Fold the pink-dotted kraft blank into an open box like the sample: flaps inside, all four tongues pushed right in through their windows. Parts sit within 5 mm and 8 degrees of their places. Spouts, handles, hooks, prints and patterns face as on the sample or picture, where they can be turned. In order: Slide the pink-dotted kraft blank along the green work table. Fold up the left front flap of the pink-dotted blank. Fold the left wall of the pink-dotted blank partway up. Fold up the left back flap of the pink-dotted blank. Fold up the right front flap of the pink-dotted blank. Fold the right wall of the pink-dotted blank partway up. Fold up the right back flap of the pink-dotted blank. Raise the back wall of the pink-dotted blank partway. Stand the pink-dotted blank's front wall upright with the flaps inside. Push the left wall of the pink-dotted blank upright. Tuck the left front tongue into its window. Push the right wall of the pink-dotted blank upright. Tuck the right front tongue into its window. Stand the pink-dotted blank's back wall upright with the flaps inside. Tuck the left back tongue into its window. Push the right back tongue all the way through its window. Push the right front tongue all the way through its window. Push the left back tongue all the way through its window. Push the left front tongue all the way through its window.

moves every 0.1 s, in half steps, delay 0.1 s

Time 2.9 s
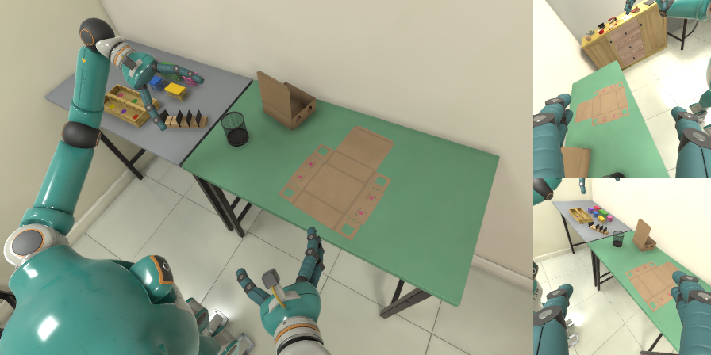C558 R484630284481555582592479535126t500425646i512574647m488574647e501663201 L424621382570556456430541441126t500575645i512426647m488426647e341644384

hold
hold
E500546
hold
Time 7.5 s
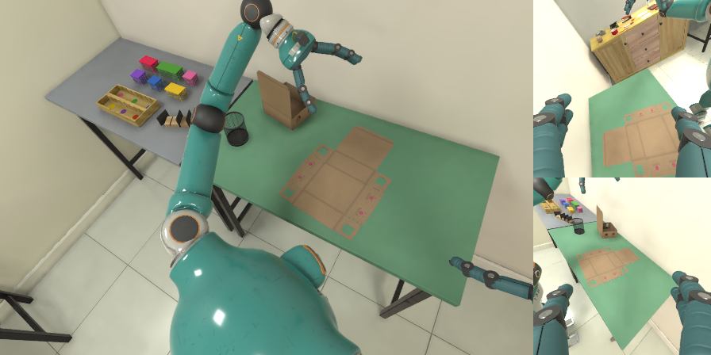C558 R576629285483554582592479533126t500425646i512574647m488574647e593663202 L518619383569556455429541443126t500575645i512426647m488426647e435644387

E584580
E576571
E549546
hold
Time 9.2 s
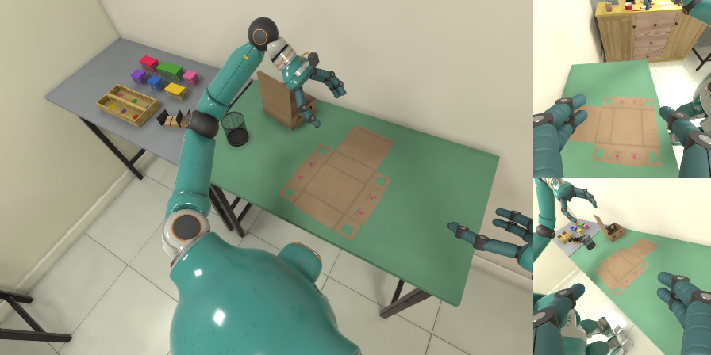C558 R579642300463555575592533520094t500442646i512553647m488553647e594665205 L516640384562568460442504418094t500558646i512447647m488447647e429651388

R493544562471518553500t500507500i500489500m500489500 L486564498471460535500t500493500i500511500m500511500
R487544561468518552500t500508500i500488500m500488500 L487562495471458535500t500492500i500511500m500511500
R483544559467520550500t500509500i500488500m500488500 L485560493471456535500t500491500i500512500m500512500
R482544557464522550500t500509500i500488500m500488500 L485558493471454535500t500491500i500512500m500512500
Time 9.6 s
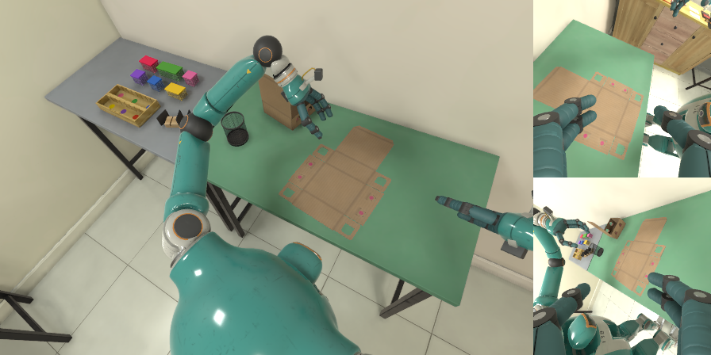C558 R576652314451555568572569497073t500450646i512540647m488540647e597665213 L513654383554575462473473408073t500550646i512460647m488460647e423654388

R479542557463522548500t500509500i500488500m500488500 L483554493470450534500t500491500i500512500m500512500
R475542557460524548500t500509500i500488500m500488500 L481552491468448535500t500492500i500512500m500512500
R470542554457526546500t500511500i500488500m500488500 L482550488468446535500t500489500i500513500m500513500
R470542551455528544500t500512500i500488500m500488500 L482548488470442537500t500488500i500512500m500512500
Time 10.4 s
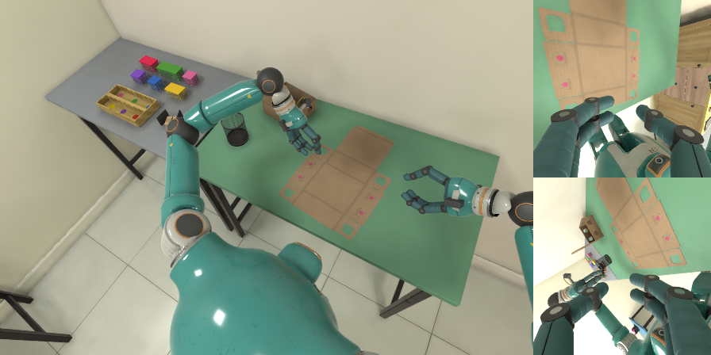C558 R563671337437555555502572430026t500475646i512517647m488517647e599668234 L505677379542584465565445448026t500525646i512482647m488482647e412656387

R464544543447534540500t500508496i500492497m500492497 L482542486468430535500t500497500i500501500m500501500
R464542538447536540500t500503499i500498499m500498499 L482542486468428535500t500497500i500502500m500502500
R465544537446540538500t500508498i500497499m500497499 L482540486467424536500t500490497i500505498m500505498
R464546536446540538500t500510497i500495498m500495498 L484540484467422536500t500499500i500499500m500499500
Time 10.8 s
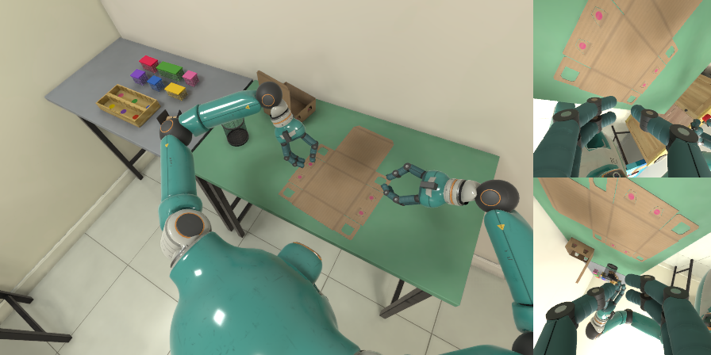C558 R555681346435556550463535414013t500483644i512512645m488512645e598668243 L501687376538586466592460504017t500519645i512485646m488485646e407655386

R466546534446542538500t500509497e491508536 L487540485467420536500t500496498i500503499m500503499e482488496
R467546533444544538500t500496503i500505502m500505502 L485542486467418536500t500502502i500497502m500497502
R466546532444546538500t500493504 L485540486467416536500t500499500i500501500m500501500
R468548530444548538500 L487542485464412536500t500496499i500503499m500503499
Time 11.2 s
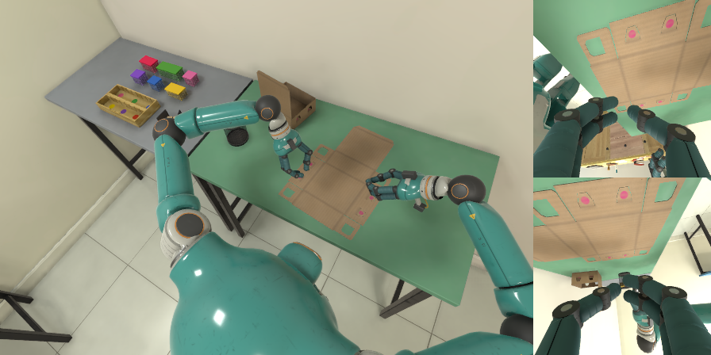C558 R547691353434558548434485427006t500488643i512511645m488511645e596669251 L498696372536587467577493564012t500516644i512486646m488486646e403653385

R469550529444550538500 L490542485464410536500t500501501i500498501m500498501
R471550528444552538500i500501500m500501500 L491544487464408536500i500497501m500497501
R474554526444554538500 L491546487464406536500
R474554526444554538500 L492546489464404536500
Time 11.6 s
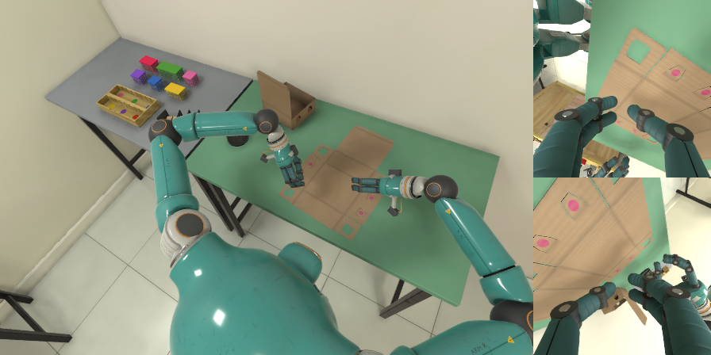C558 R541703360436560548424442471016t500483646i512516647m488516647e594669258 L495705369536587467516529594014t500516645i512485646m488485646e400653384

R477554526446554538500 L493546490463404534500
R480550524450552536500 L496544491463410531500
R486542518459544529500 L497536492471426525500
R489530513472532523500 L498526494478446518500
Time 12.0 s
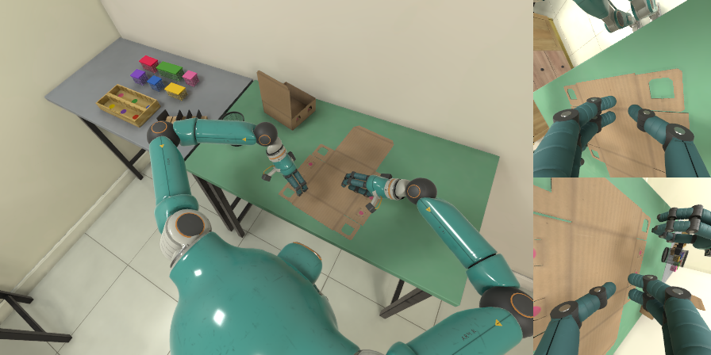C558 R536714365439562548442423526016t500483646i512516647m488516647e592669264 L494715367537587468447548570015t500517646i512484647m488484647e399655384

R496516505487518512500 L498514497490470510500
R498506501495506503500 L500504500
L501498502500500500500
hold
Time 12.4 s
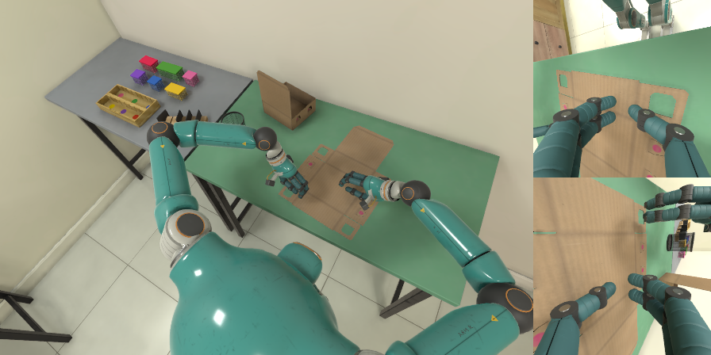C558 R535717366440562550452422540016t500483646i512516647m488516647e591669266 L494718367537588470432548555015t500517646i512484647m488484647e398655383

L500500500
R502502499
R503522498
R503542498
R502544499
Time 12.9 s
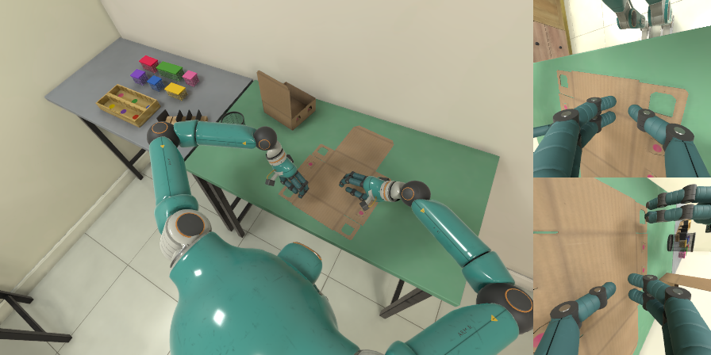C558 R535719366440562550452422540016t500483646i512516647m488516647e591670266 L494718367537587469432549555015t500517646i512484647m488484647e399655384

R505532497
R516516488 L500502500
R531510475 L501504502
R551508458t500495501 L504506502
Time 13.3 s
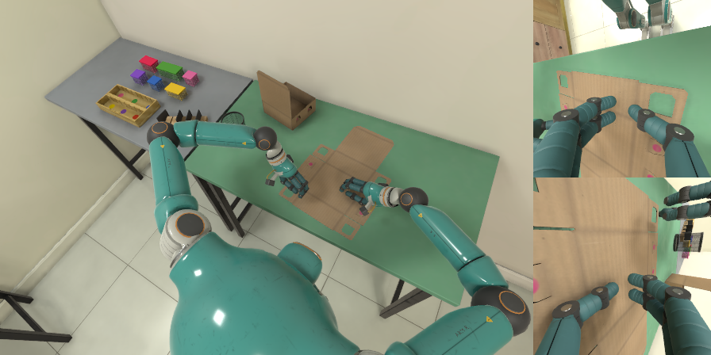C558 R537725365440562550452422539012t500487644i512516647m488516647e590674264 L494718367538587469432549556015t500517646i512484647m488484647e399655383

R563508447t500494502 L504508502
R558508451t500493502 L504506502
R542508463t500492502 L503506500
R520510480t500491502 L504518499e507502503
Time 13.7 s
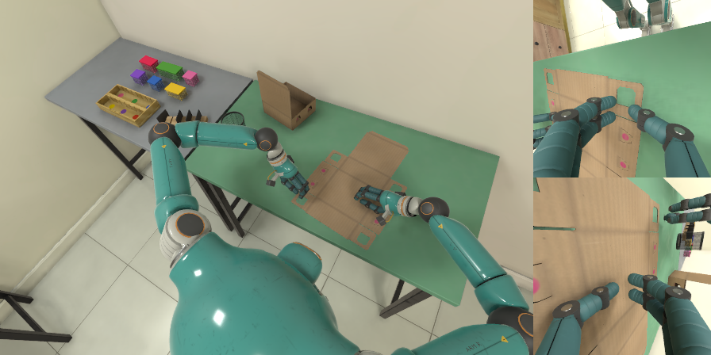C558 R548725356440562550452422540012t500487644i512516647m488516647e594674254 L495719367537587469432549555015t500517646i512484647m488484647e399656384

R504514495t500490502 L505530497
Rt500489503 L504520499
Rt500488503
hold
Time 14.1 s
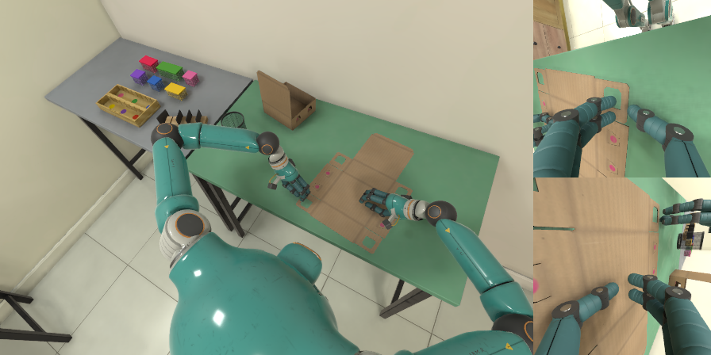C558 R550725354440563550451422540012t500487644i512516647m488516647e595674252 L495723367537587469432549556014t500515645i512484647m488484647e401657384

Rt500487503 Lt500503501
Rt500486504 L504502499t500504501
Rt500485504 L516502491
Rt500484504 L526502484t500505502
L521492488
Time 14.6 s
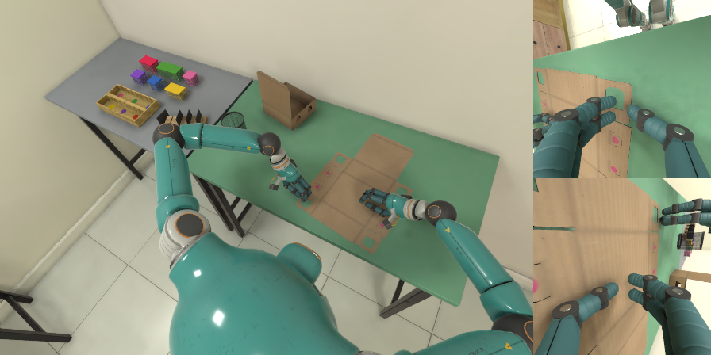C558 R550725354440563550451422540012t500487644i512516647m488516647e595674252 L497724365537587469432548556014t500515644i512484647m488484647e402658385

Rt500483504 L513482493501502502500t500504502
Rt500482504 L513472493
L516460491502500503500
R499516498t500481505 L523454484503500505500t500496499
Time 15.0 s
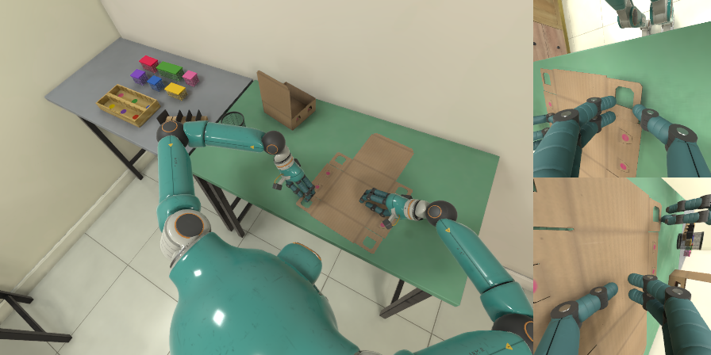C558 R550725354440563550452422539013t500486644i512516647m488516647e595674252 L500719364536588470432547556021t500522647i512484647m488484647e405657386

L531452475505502504500t500496499
Rt500481505 L553458457505506504500
Rt500480505 L571470444505510507500
L573500443503512505500
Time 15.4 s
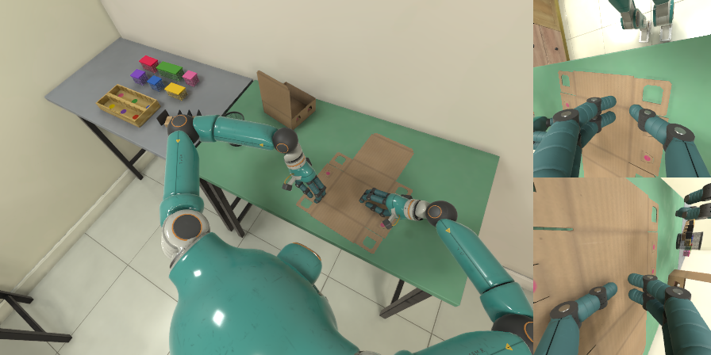C558 R550725354440562550452422539014t500485644i512516647m488516647e595674252 L509710356532591472432542560017t500518646i512484647m488484647e414654387

Rt500479505 L561532451501512502500
L542558465500508500500
L525562480e533530498
Rt500478505 L503508500499498498500e498498501
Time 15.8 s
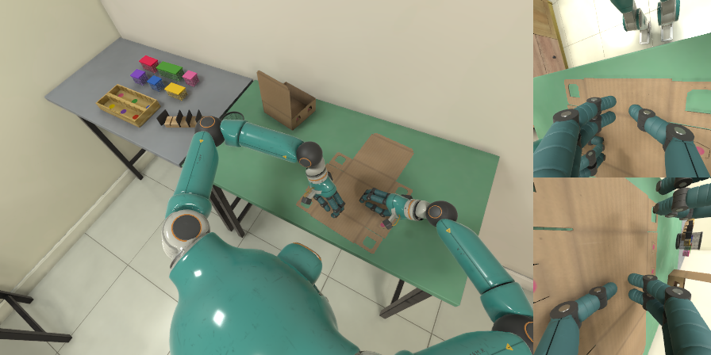C558 R550725354440562550452422539014t500485644i512516647m488516647e595674252 L520718346528592471436540565016t500517646i512484647m488484647e433658388

L479446522499494498500
L456424539497492495500
L442440546491490491500
L444468562490490490500
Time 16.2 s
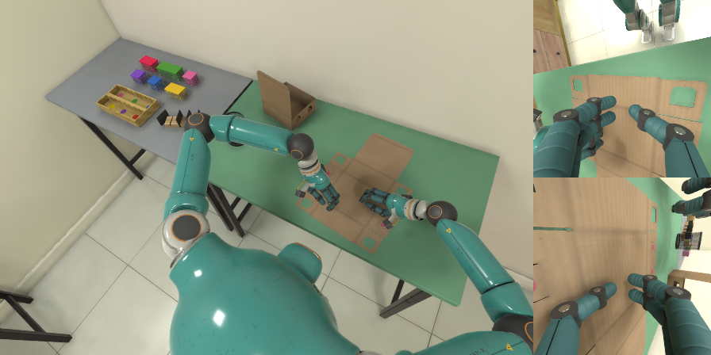C558 R550725354440562550452421539015t500484645i512516647m488516647e595674252 L514708351532590471434543561016t500517646i512484647m488484647e426654388

L454494577493492493500
L474518587
L492534592500498500500
L506546587
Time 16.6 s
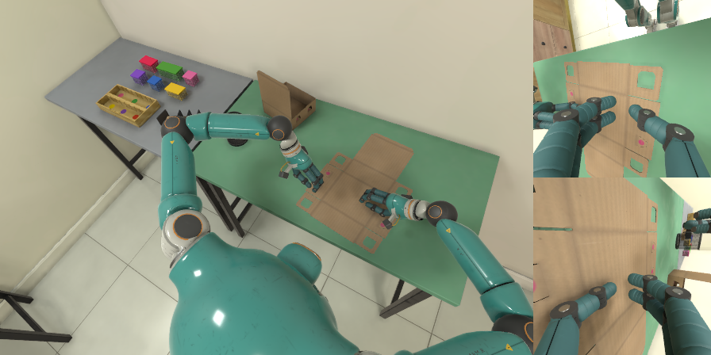C558 R550725354440562550452421539015t500484645i512516647m488516647e595674252 L505708368537587469433549556016t500517646i512484647m488484647e410653387

L513554580
L524564569
L534564557
L523542533
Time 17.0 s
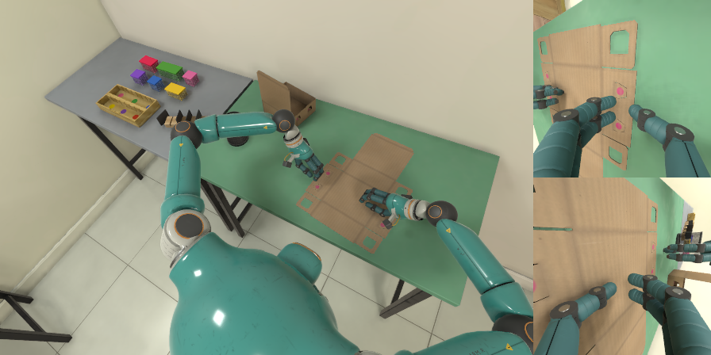C558 R550725354440562550452422539015t500484645i512516647m488516647e595674252 L509720384537587468433549556016t500517646i512484647m488484647e414660387

L508516511
hold
Rt500479504
L501500502t500503501
L501484502t500504501
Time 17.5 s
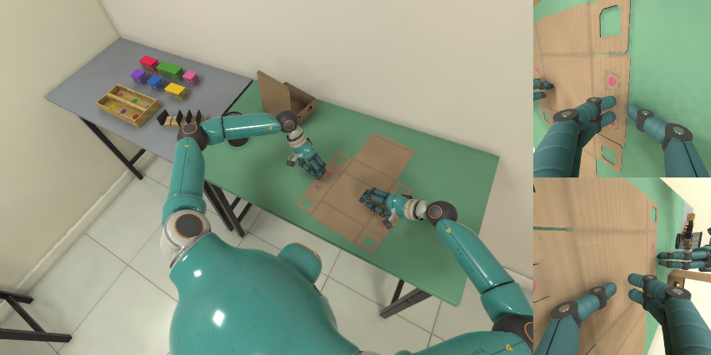C558 R550725354440562550452421539015t500484645i512516647m488516647e595674252 L511723387537587469433549556013t500515645i512484647m488484647e417664388

L496470498
L480476475t500501500
L462492454
L454498442t500499500
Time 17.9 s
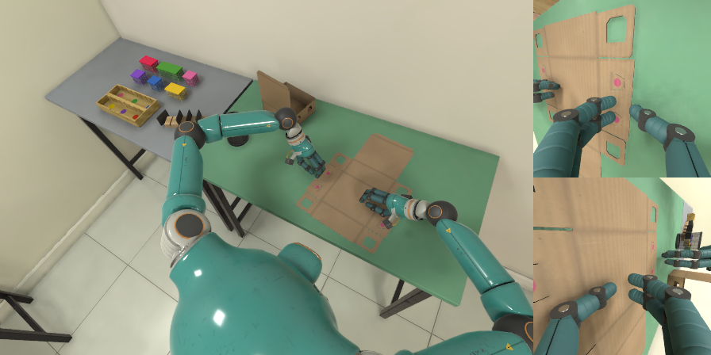C558 R550725354439562550452421539015t500484645i512516647m488516647e595674252 L509719385537588469433548556017t500518646i512484647m488484647e415661388

L454498439
L454500439
Rt500480504 L459502443498498501500
L477512465
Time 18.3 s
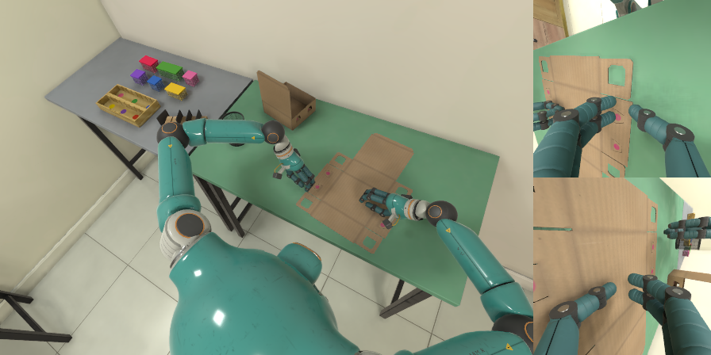C558 R550725354440562550452421539015t500484645i512516647m488516647e595674252 L499719372537588470433548556016t500517646i512484647m488484647e403658385

L496524488
L506524498
L506518498e507502503
Rt500480505
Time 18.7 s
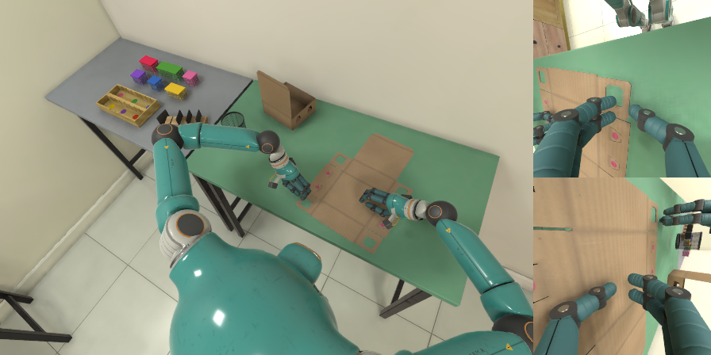C558 R550725354440562550452421539015t500484644i512516647m488516647e595674252 L496722367537588470432548555016t500517646i512484647m488484647e401658384

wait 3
Rt500481505 L501504502
L502504503t500502500
hold
hold
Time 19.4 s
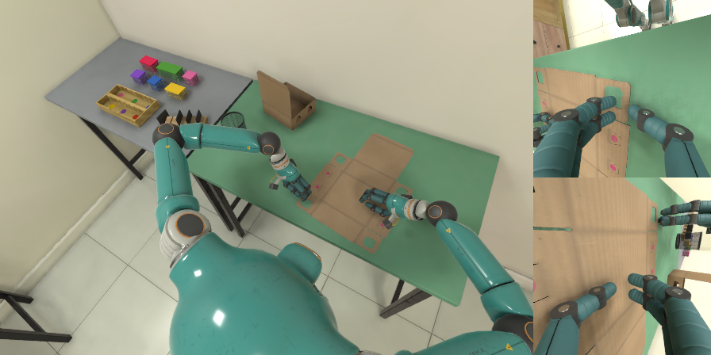C558 R550725354440562550452421539015t500484645i512516647m488516647e595674252 L496723366537588469432548555014t500516645i512484647m488484647e401658385

Lt500503501
hold
L503504500
L514504492t500504502
L523504484
L518496487
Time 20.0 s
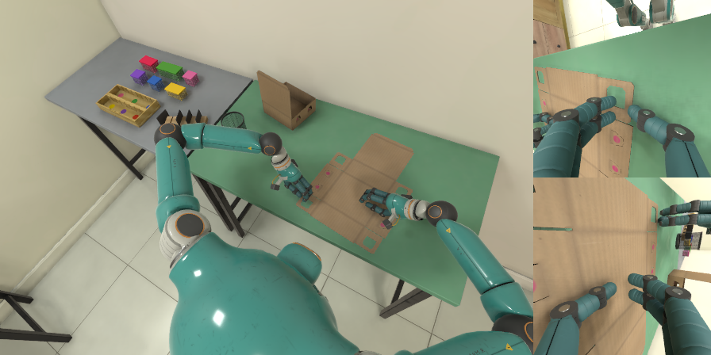C558 R550725354440562550452422539015t500484645i512516647m488516647e595674252 L498723365537588470432548555015t500516645i512484647m488484647e402658385

L513486491500502500500
Rt500481504 L513476491501502502500
L515464490501500502500t500497499
L523454484502500503500t500494499
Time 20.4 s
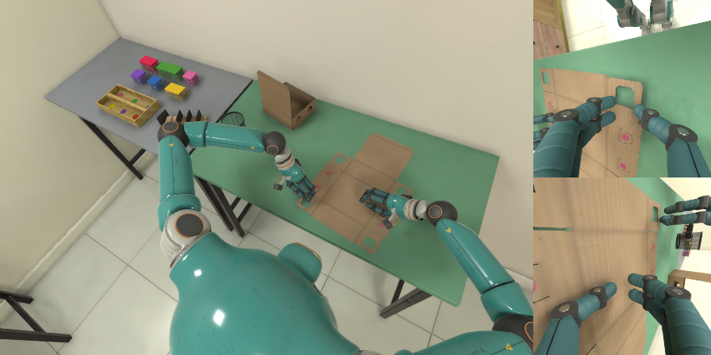C558 R550725354440562550452422539015t500484645i512516647m488516647e595674252 L500719364536589471431546556023t500524648i512484647m488484647e405657386

L536452474503502505500t500492498
L559458455505506504500t500490498
L580472440504512502500t500489497
L581504437501514502500t500490497
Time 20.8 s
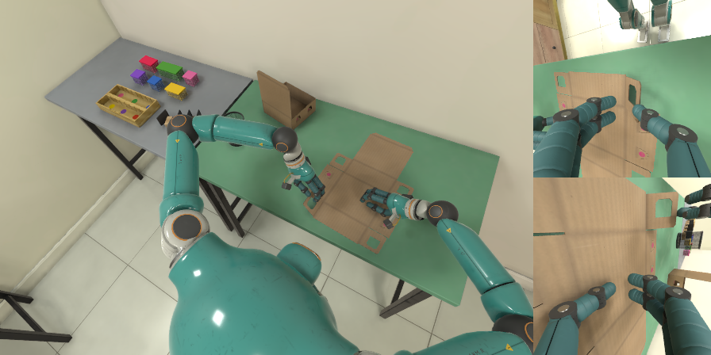C558 R551724354440562550451422539016t500483645i512516647m488516647e595674251 L508709357531591473431541560018t500519646i512484647m488484647e414653387

Rt500483504 L568540447498512501500
L546562462499508498500
L526560479t500503501
Rt500482505 L501508502499498498500t500504502e500498500
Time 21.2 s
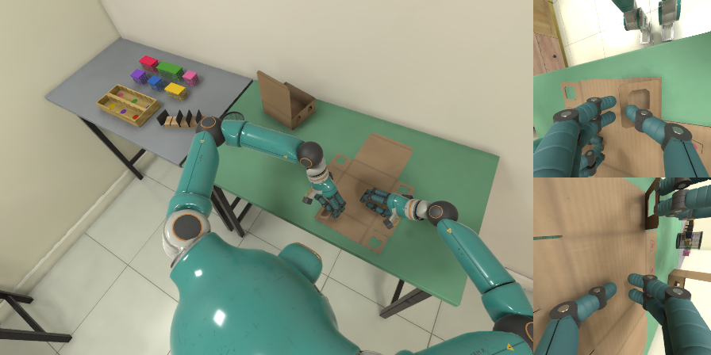C558 R551725354440562550452422539015t500484644i512516647m488516647e595674252 L521718346528591471435540565011t500512644i512484647m488484647e433659388

L479446522499494498500t500504502
L457426536497492495500t500503501
L441440545491490491500
L443468561490490490500
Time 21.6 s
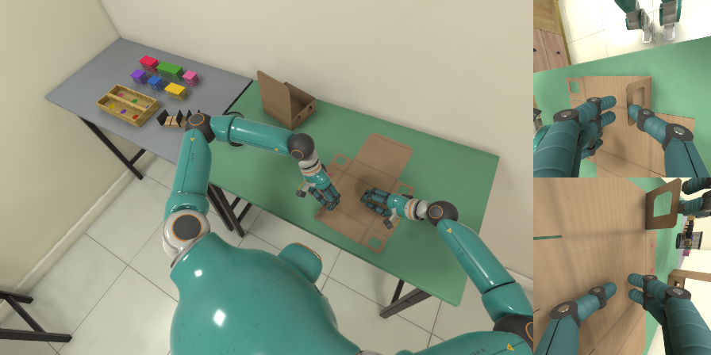C558 R551725354440562550452422539015t500484645i512516647m488516647e595674252 L514708351532590471434544561015t500517646i512484647m488484647e426655388

L454494577493492493500
L474518587
L492536592500498500500
L504548588
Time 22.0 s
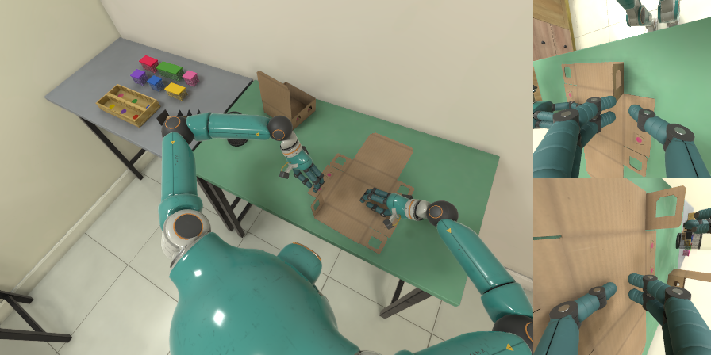C558 R551725354440562550452422539015t500484645i512516647m488516647e595674251 L506708368538587469433549556016t500517646i512484647m488484647e410654387

L513554580
L523564570
L531566557
L523544533
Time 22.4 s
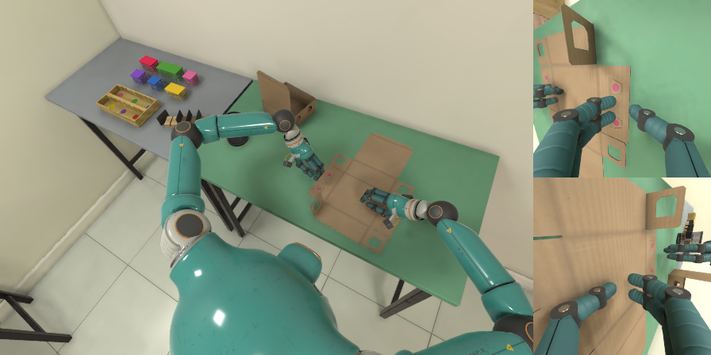C558 R551725354440562550452422539015t500484645i512516647m488516647e595674252 L509720385538587469433549555016t500517646i512484647m488484647e414661387

hold
L500504503
Rt500483505
L503504498t500503501
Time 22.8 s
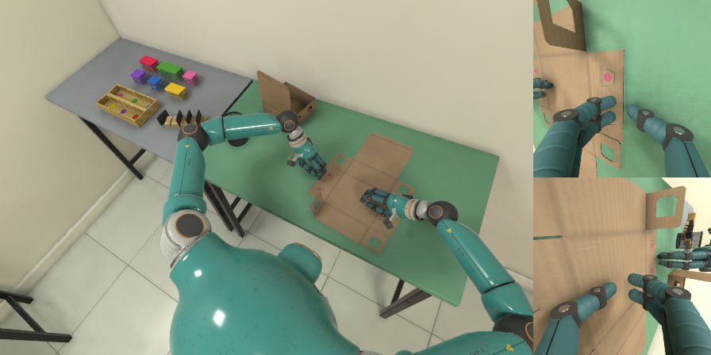C558 R551725354440562550452422539015t500484645i512516647m488516647e595674252 L511723387538587469433549556013t500515645i512484647m488484647e417664388

L516504481500494500500t500504501
L528504467500490500500
L523496474500492503500t500505502
Rt500482504 L512484489
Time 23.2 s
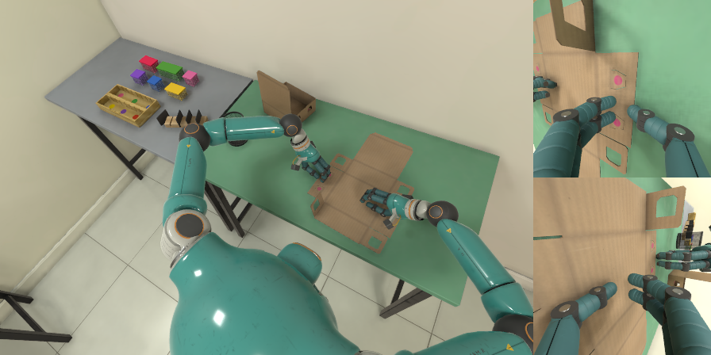C558 R551725354440562550452422539014t500485645i512516647m488516647e595674252 L515723384539588472430548553016t500517645i512484647m488484647e419664388

L510472490501500502500
L515458490502500503500t500498500
L524450483502500503500t500496499
L537450473502500503500t500494498
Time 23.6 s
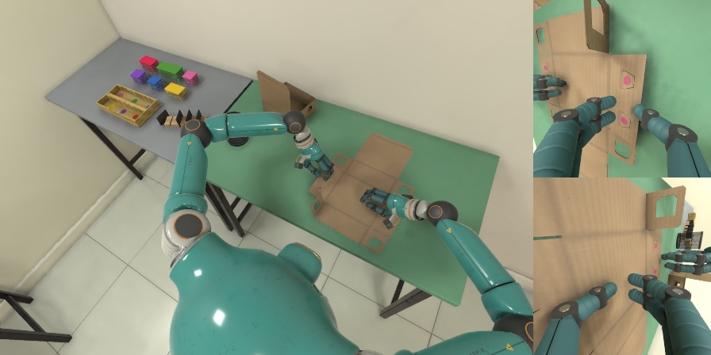C558 R551725354440562550452422539015t500484645i512516647m488516647e595674251 L517716382536589473428545553023t500524647i512484647m488484647e421661388

L559456458503502505500t500491498
L568468451502502503500t500488497
L522494479495500496500t500488497
L464516526489500488500t500494499
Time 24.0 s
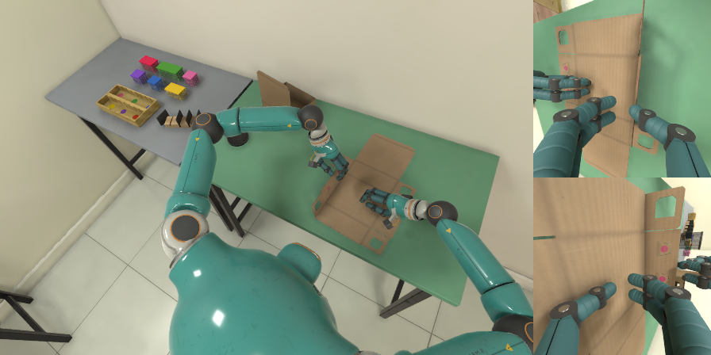C558 R551725354440562550452422539015t500484645i512516647m488516647e595674252 L527707374534591475427542554014t500515644i512484647m488484647e432655388

L453516561491500487500t500500501
L478514575t500502501
L512510585t500504501
L532510590t500505501
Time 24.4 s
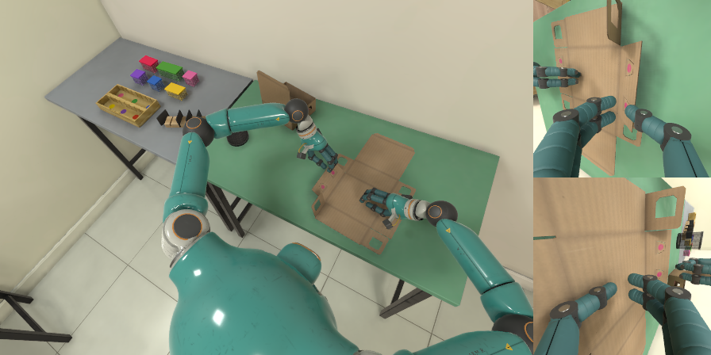C558 R550725354440562550452422539014t500485645i512516647m488516647e595674251 L520710387539587471430549552011t500513644i512484647m488484647e424659388

L538516584
L534530569
L522558541
L512576516
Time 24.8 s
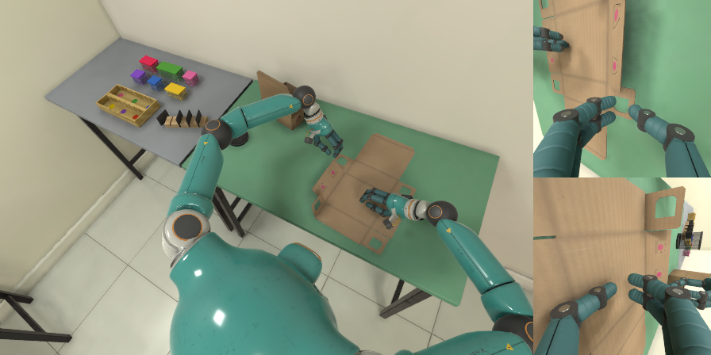C558 R550725354440562550452422539014t500485645i512516647m488516647e595674252 L527715403539587470430549552016t500517645i512484647m488484647e437662388

Rt500481504 L505554507
L502518503
hold
hold
